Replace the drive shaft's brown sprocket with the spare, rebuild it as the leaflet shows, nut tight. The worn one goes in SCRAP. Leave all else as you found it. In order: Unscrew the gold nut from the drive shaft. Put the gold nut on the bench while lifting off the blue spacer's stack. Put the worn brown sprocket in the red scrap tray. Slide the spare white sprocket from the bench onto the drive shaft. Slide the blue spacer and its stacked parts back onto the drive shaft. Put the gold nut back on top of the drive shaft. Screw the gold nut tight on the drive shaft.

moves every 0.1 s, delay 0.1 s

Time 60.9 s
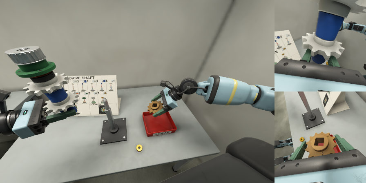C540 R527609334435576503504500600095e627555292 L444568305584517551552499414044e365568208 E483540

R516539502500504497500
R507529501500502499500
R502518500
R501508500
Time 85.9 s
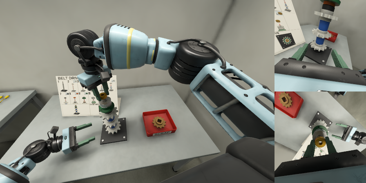C540 R463576323500600500445500416035e540528311 L441625311585517550551500414080e381599210 E483540

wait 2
R501503500
R502506499
R501508499
R500507500500503500500
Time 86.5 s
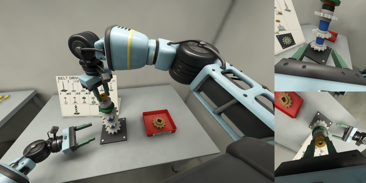C540 R464577323500600500445500416035e540529312 L441625311585517550551500414080e381599210 E483540

R499504499500523500500
R498502499500544500500
R498502499500553500500e499494499
R498502499500555501500
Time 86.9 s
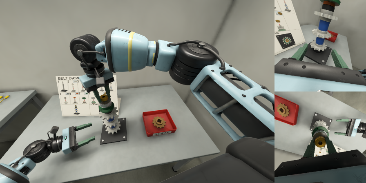C540 R464578323500600500421500439035e540529312 L441625311585517550551500414080e381600210 E483540

R498502499500556501500 L499500500
R497502499500555501500
R497502499501556501500e499492497
R497502500501556501500
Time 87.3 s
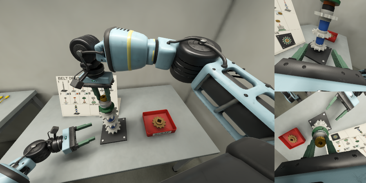C540 R464579323500600500402500518035e540527311 L441625312585517550551500414080e381600210 E483540

R497502500500555501500
R497502500500555501500
R497501500501556501500e499490496
R497501501501556501500
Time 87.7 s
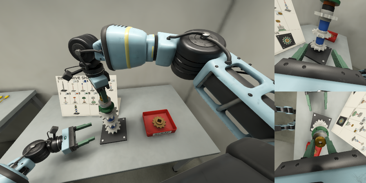C540 R463578323501600500447501585035e539523310 L441625311585517550551500414080e380599209 E483540

R497501501501556501500
R497501501501555501500
R497501501501555501500
R498501502501555501500e499489495
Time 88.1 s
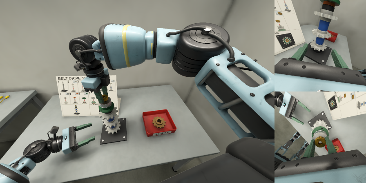C540 R463579324501600499528501596035e538520308 L440625312585517550551500414080e381600210 E483540

R498501502501556501500
R498501502502555501500
R498501501501555501500
R498501501501556501500
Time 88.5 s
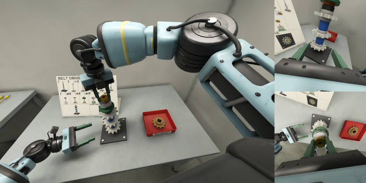C540 R464579324500600499590500544035e538516307 L440625312585517550551500414080e381600210 E483540

R499500501501556501500
R499500501501556501500e497487492
R499500501500556501500
R498500501501556501500
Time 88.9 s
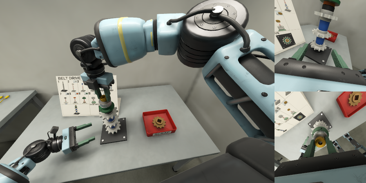C540 R464579324501600500593499463035e537511304 L441625312585517550551500414080e381600210 E483540

R498500500501556501500
R498500500501552502500
R498500500501532501500
R498500501501511501500
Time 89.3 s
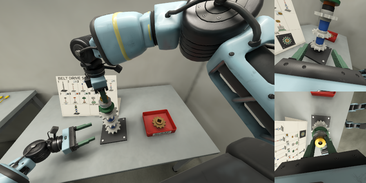C540 R464579324501600499536499407035e536507301 L440625312585517550551500414080e381600210 E483540

hold
hold
R497499500501491501510
R496498500501479500500
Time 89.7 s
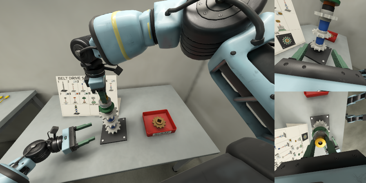C540 R464580324500600499527499404035e536506300 L440625312585517550551500414080e381600210 E483540

R498499500501464500500
R499500500500452500500e503508506
R501500500500447499500
R500500500500445499500
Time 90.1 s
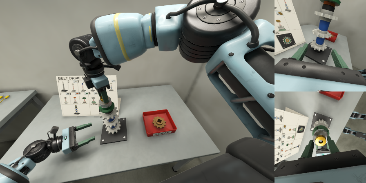C540 R463579324500600500570500429045e537509302 L441625311585517550551500414080e381599210 E483540

R500500500500445500500
R500501501500445500500
R500501500500445499500
R500500500500445499500e502506503
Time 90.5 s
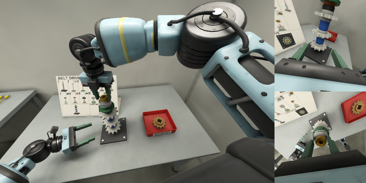C540 R463579324500600500600500505045e538514305 L441625311585517550551500414080e381599210 E483540

R500500500500445500500
R500500500500446500500
R501501500500445500500
R500500500500445500500
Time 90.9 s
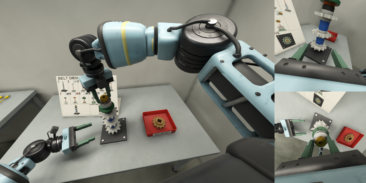C540 R463579324500600500564500577045e539518307 L441625311585517550551500414080e381599210 E483540

R500501499500445499500
R500501500500445499500
R500500500500446500500
R500500500500445500500e500504502
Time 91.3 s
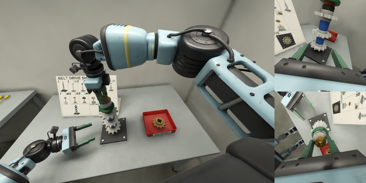C540 R464579324500600500485500599045e540522309 L441625311585517550551500414080e381599210 E483540

R500500500500445499500
R500500500500445499500
R500501500500445500500
R500500500500445500500
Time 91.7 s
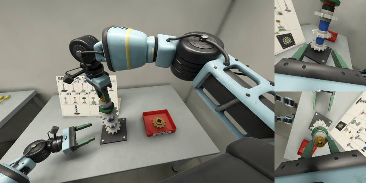C540 R463579324500600500417500555045e540525310 L441626312585517550551500414080e381600210 E483540

R500500500500445499500
R500501500500445499500
R500501500500445499500
R500500500500449500500e501502501
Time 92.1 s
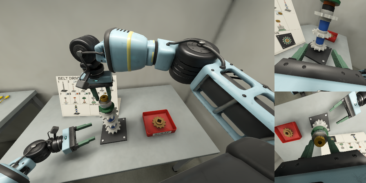C540 R463579324500600500403500475045e540528311 L441625312585517550551500414080e381600210 E483540

R500500500500468500500
hold
hold
hold
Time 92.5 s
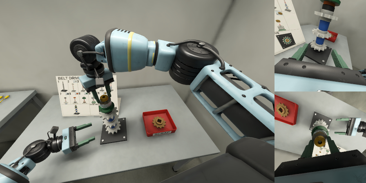C540 R463579324499600500427500432045e540529312 L441625311585517550551500414080e381599210 E483540

R500500500500509500460
R500500500500521500460
R500500500500536500460
R499500499500548500490
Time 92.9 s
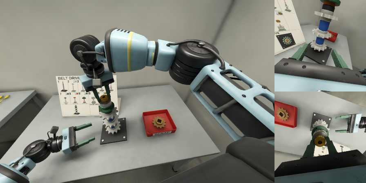C540 R464579324500600500417500444036e540528311 L441625311585517550551500414080e381599210 E483540

R499500499500554501490
R499500499500555501490e500493498
R498500498500555501500
R498500499500555501500
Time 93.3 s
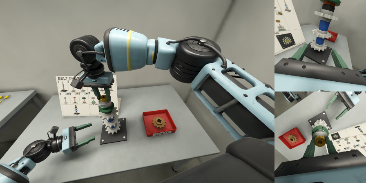C540 R464579324501600500402501519035e540526311 L441625311585517550551500414080e381599210 E483540

R498499499500555501500
R497499499501554502500e500490497
R497499499501554502500
R497499499501555502500
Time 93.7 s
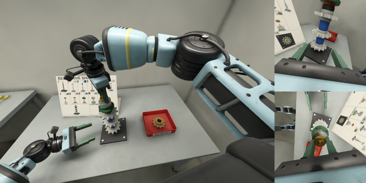C540 R464579324501600500447501585035e539523310 L441625311585517550551500414080e381600210 E483540

R497499500501555501500
R496499500501556501500
R496499500501555502500e500488495
R496499501502555501500
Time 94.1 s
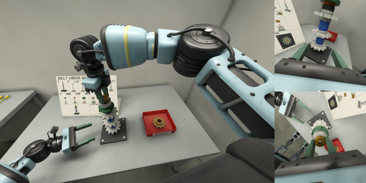C540 R464579324501600499528501596035e539521309 L440625311585517550551500414080e380599210 E483540

R497499501501555501500
R497499501501555501500
R497499501501555501500
R497498501501555501500
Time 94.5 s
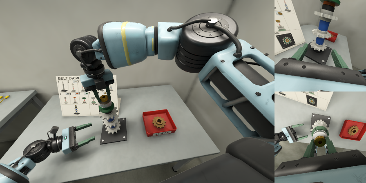C540 R464579323501600499590500543035e539516307 L441625311585517550551500414080e381599210 E483540

R497498502501554501500
R497498502501555501500e496486491
R498498502502555501500
R498498502502555501500
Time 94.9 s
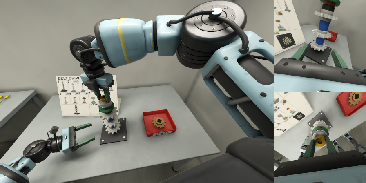C540 R464580323500600499593499462035e537512304 L440625312585517550551500414080e381599210 E483540

R498498501501555501500
R498498501501551501500
R498498501501532501500
R498498501501511501500
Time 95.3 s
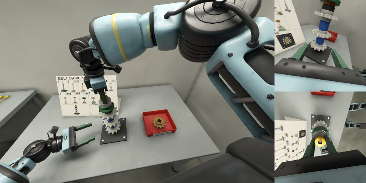C540 R464580323501600499536499407035e535507300 L441625311585517550551500414080e381599210 E483540

R499498501501502501500
hold
R499498501501498501510
R499498501501490501509
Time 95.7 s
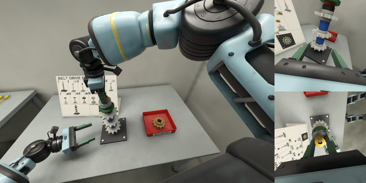C540 R464580323501600499526499403035e535507300 L441625311585517550551500414080e381599210 E483540

R499498501501480501500
R500500500500465500500
R500501500500452499500
R500501500500446499500
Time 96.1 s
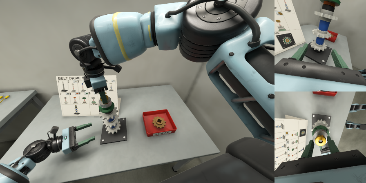C540 R463579324500600500554500416044e536508302 L441625312585517550551500414080e381600210 E483540

R500500500500445500500
R500500500500445500500e504507505
R500501500501445500500
R500500500501445500500
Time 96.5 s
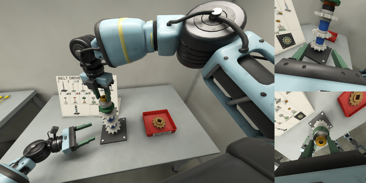C540 R463579324500600499599500483044e538513305 L441625311585517550551500414080e381599210 E483540

R501501500500445499500
R500500500500445499500
R500500500500445499500
R500500500500445499500
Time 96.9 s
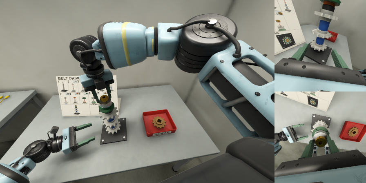C540 R463579324500600500578500562044e539518307 L441625312585517550551500414080e381600210 E483540

R500501500500445500500
R500501500500445500500e501506503
R500500500500445499500
R500499499500445499500
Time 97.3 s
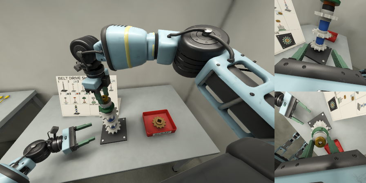C540 R463580324500600500506500600044e540521309 L441625311585517550551500414080e381600210 E483540

R500500500500446500500
R500500500500445500500
R500501500500445499500
R500501500500445499500e499504501
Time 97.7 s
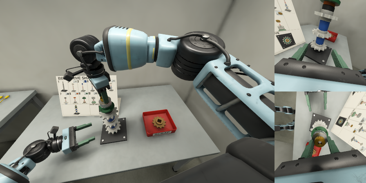C540 R463579324499600500430499572044e540525310 L441625311585517550551500414080e381599210 E483540

R500500500500445499500
R500500500500445499500
R500501500499445499500
R500500500499446500500
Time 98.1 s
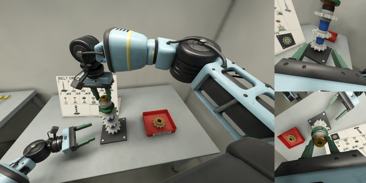C540 R463579324500600500400500495044e540527311 L441625312585517550551500414080e381600210 E483540

R500500500500449500500
R500500500501468500500
hold
hold
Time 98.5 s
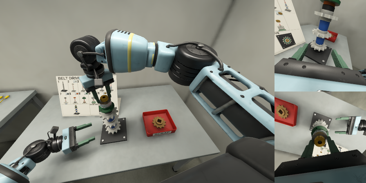C540 R463579324499600500426500433044e540530312 L441625312585517550551500414080e381600210 E483540

hold
R500500500500509500460
R500500500500521500460
R500500500500536500460e500494499
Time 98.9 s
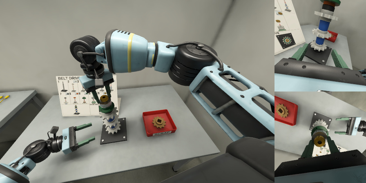C540 R463579324499600500423500436043e540530312 L441625312585517550551500414080e381600210 E483540

R499500498499548500490
R499500498499554501490
R499500498500555501490
R498500498500555501500e501491497
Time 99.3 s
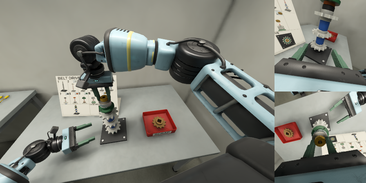C540 R464579324500600500400500497035e540527311 L441625311585517550551500414080e381599209 E483540

R498499498500555501500
R497499498500555501500
R497499499501555501500
R497499499501555502500
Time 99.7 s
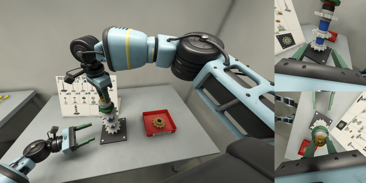C540 R464579324501600500431501572035e540524310 L440625311585517550551500414080e381599209 E483540

R497499499501555502500
R496499500501555502500e500490496
R496499500501555502500e500490496
R496499500501556502500e499490496
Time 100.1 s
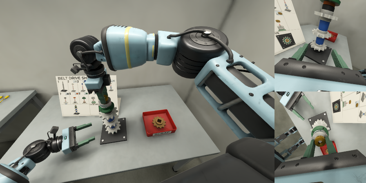C540 R464579323501600499507501600035e539521309 L441625311585517550551500414080e380599209 E483540

R496499501501555501500e498490495
R497499501501555501500e498490495
R497499501501555501500
R497498501501555501500
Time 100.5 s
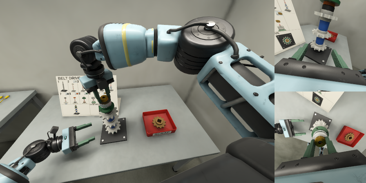C540 R464580323501600499579500561035e539517307 L441625311585517550551500414080e381599210 E483540

R497498501501556501500
R497498501501555501500
R497498501502555501500
R498498501502555501500e496485491
